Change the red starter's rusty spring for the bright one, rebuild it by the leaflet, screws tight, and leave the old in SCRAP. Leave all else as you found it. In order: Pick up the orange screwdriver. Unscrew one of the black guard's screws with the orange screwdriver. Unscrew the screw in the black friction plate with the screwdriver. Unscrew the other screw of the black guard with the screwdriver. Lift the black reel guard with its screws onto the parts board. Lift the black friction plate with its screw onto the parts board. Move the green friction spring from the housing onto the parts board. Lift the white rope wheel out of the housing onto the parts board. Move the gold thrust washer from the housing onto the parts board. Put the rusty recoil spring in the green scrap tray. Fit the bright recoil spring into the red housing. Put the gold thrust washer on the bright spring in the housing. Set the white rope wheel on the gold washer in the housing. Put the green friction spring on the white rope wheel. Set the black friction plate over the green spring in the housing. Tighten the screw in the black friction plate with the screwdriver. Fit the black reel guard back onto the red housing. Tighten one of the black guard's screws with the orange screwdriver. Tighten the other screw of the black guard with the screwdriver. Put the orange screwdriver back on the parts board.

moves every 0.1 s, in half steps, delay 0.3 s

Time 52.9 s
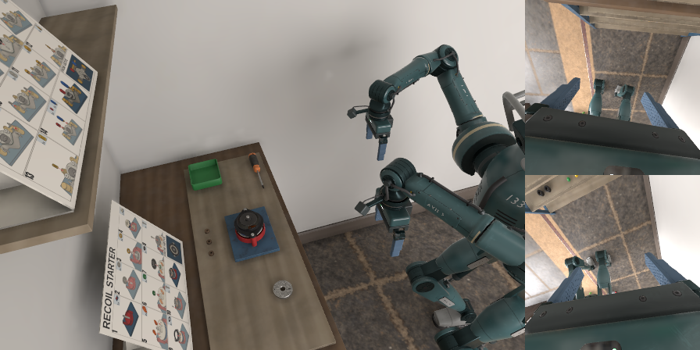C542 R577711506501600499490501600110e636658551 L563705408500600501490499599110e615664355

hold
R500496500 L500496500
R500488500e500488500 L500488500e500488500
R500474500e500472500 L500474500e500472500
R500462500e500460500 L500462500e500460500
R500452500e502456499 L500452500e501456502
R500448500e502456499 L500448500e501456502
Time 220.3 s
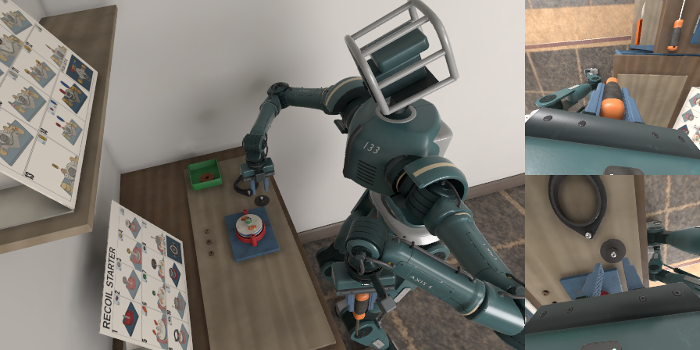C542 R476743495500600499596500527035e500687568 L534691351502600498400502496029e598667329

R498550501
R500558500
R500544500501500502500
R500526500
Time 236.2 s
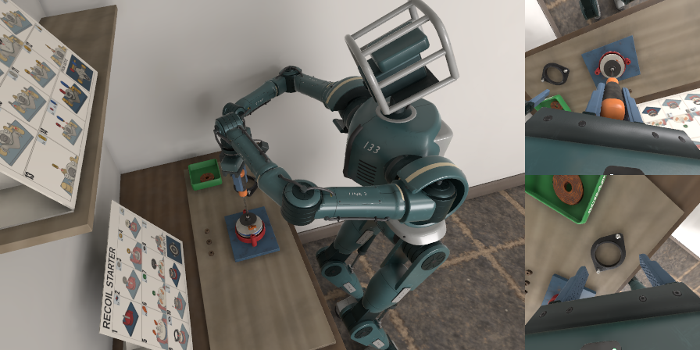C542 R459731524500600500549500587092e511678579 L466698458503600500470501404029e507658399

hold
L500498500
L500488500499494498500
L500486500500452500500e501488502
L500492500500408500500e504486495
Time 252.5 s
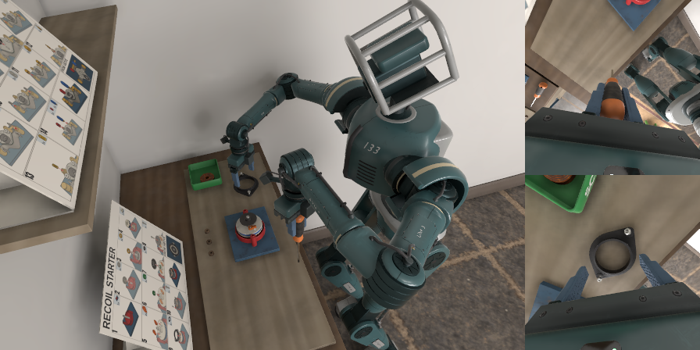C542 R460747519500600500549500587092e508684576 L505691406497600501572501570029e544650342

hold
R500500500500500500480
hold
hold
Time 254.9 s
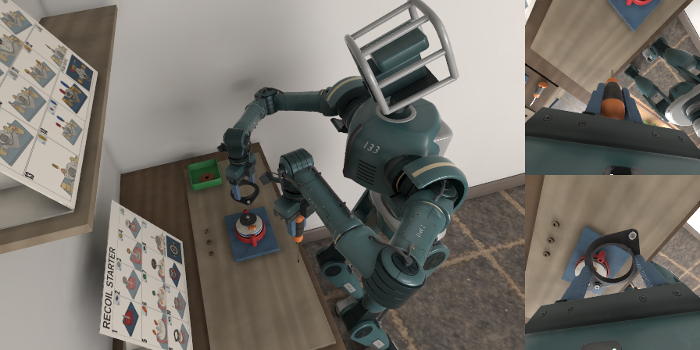C542 R465726480500600501549499587078e487683551 L504691406497600501571501570029e544649342

R504528449
R503542476
R502548492500500500500
R500546500
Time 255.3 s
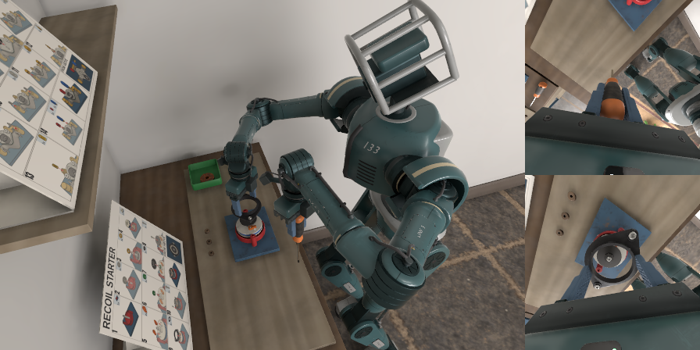C542 R467723460500600500549500587078e481682533 L504691406497600501571501570029e544649342

R498538501
R498522501
hold
R501500502
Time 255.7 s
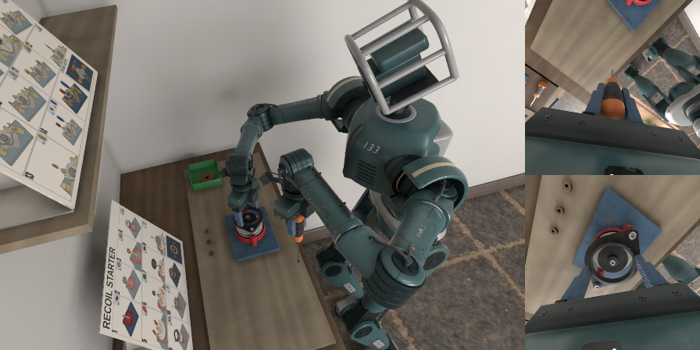C542 R467733457500600500549500587078e481687531 L504691406497600501571501570029e544649342

hold
R500500500
hold
R500500500
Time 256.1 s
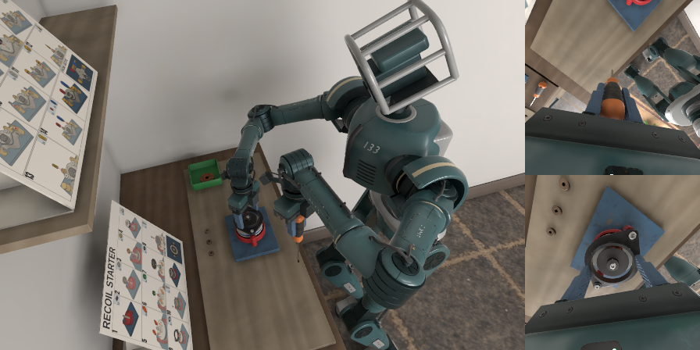C542 R467736457500600500549500587078e482688531 L504691406497600501571501570029e544649342

R501500502501502502500
hold
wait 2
R500500500500500500509
R503502501
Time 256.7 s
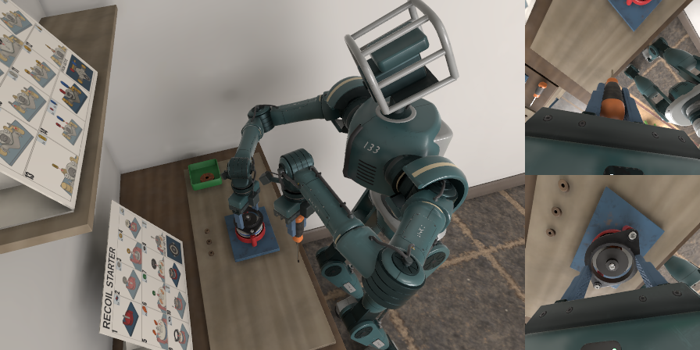C542 R467736457499600500550500587078e482688531 L504691406497600501571501570029e544649342

R503504501
R500506500
R500510500
R500512500
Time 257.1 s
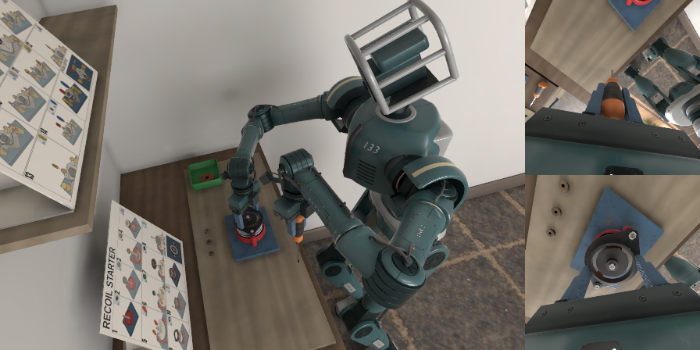C542 R467736457499600500550500587079e482688531 L504691406497600501571501570029e544649342

hold
hold
hold
R497500499
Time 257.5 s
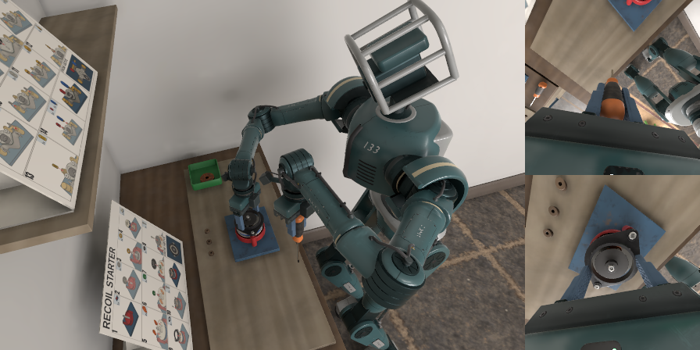C542 R468738457499600501550500587079e482689531 L504691406497600501571501570029e544649342

R496500501
hold
hold
hold
hold
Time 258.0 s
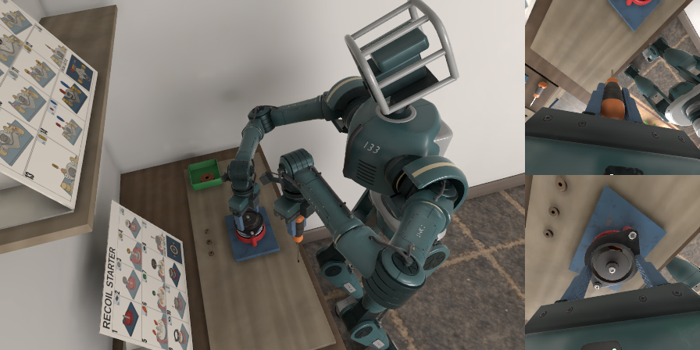C542 R467738457499600500550500587079e482689531 L504691406497600501571501570029e544649342

R502500499
hold
hold
hold
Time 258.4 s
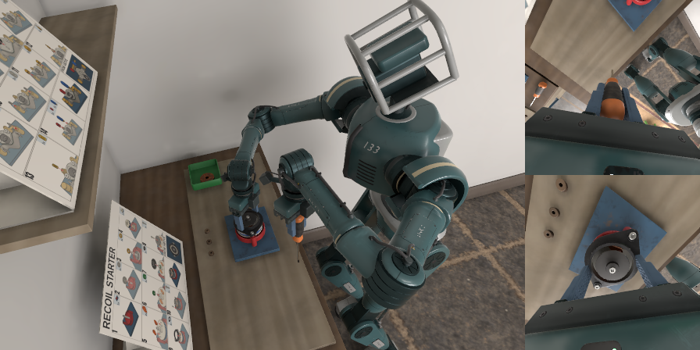C542 R467738457499600500550500587079e482689531 L504691406497600501571501570029e544649342

hold
R501500497
hold
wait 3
R501500502
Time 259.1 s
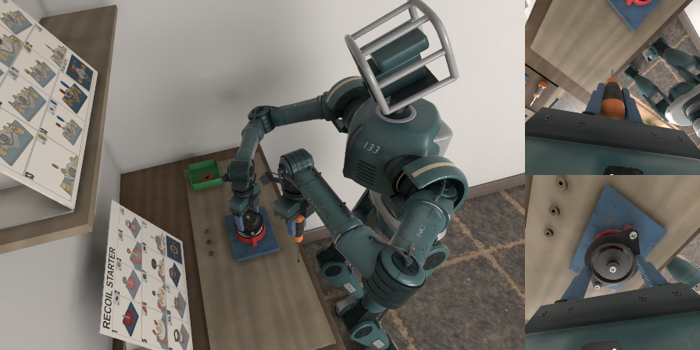C542 R467738457499600500550500587079e482689531 L504691406497600501571501570029e544649342

hold
hold
hold
hold
R502500499
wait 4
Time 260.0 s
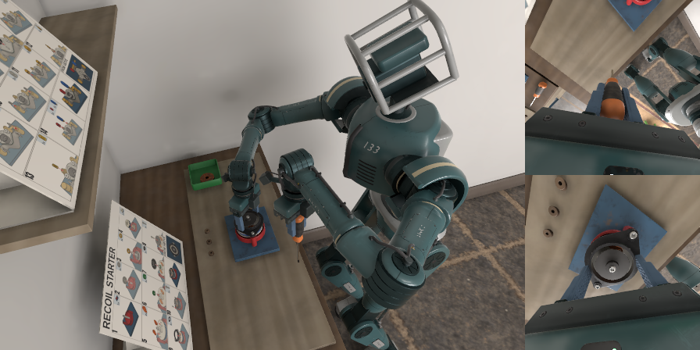C542 R467738457499600500550500587079e482689531 L504691406497600501571501570029e544649342

R499500503
hold
hold
hold
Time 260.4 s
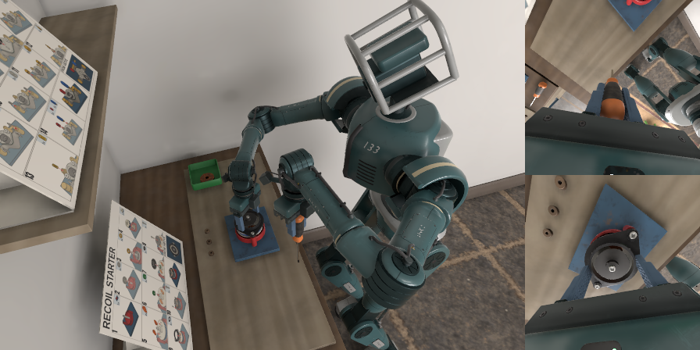C542 R468738457499600500550500587079e482689531 L504691406497600501571501570029e544649342

R497498499
R496498501
hold
hold
hold
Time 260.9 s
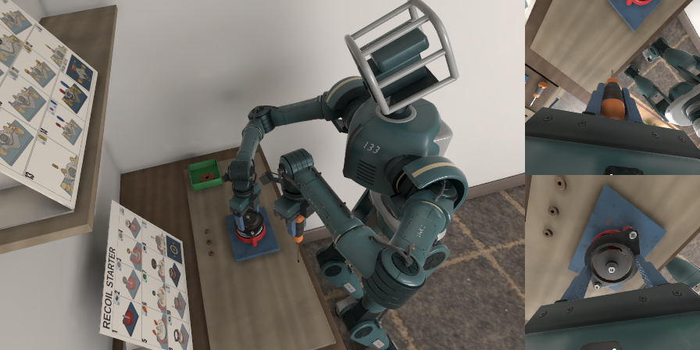C542 R467738457499600500550500587079e482689531 L504691406497600501571501570029e544649342

R502500499
hold
hold
hold
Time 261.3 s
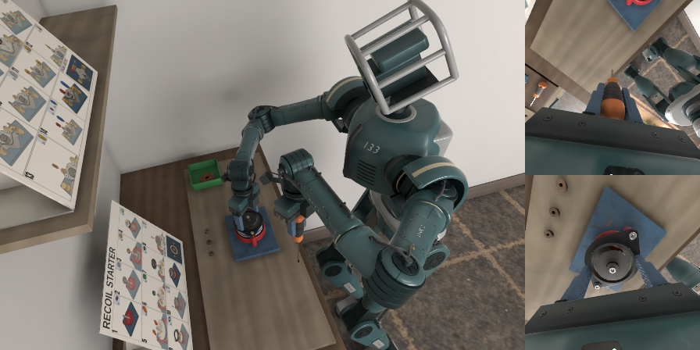C542 R467738457499600500550500587079e482689531 L504691406497600501571501570029e544649342

hold
R502500499
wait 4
R502500499
hold
hold
hold
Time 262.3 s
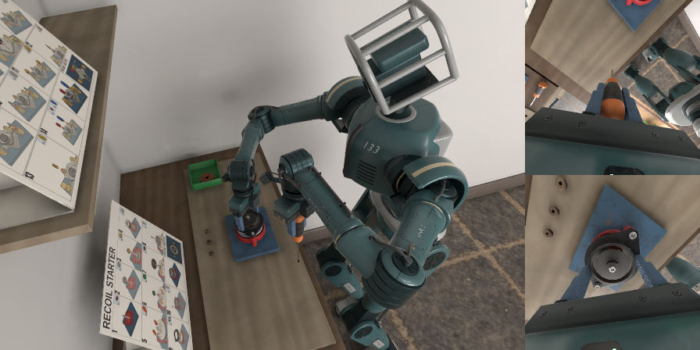C542 R467738457499600500550500587079e482689531 L504691406497600501571501570029e544649342

R498500501
R497500502
hold
hold
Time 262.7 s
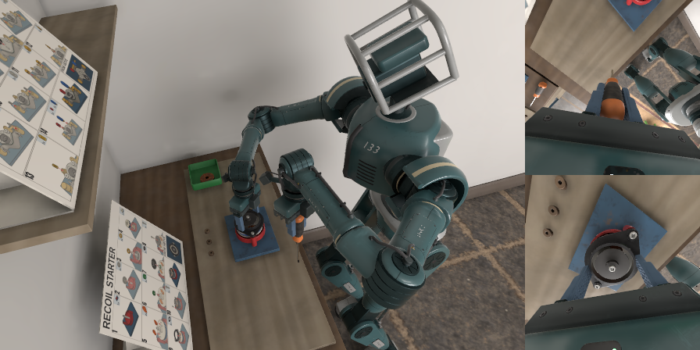C542 R468738457499600500550500587079e482689531 L504691406497600501571501570029e544649342

hold
hold
R502498499
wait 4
R502500499
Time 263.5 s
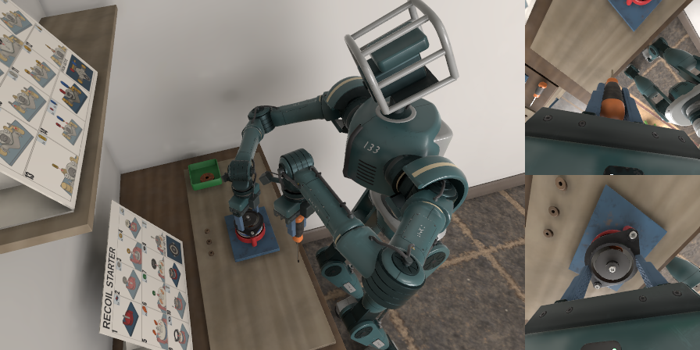C542 R467738457499600500550500587079e482689531 L504691406497600501571501570029e544649342

hold
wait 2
R500506500
R500510500
R500508500
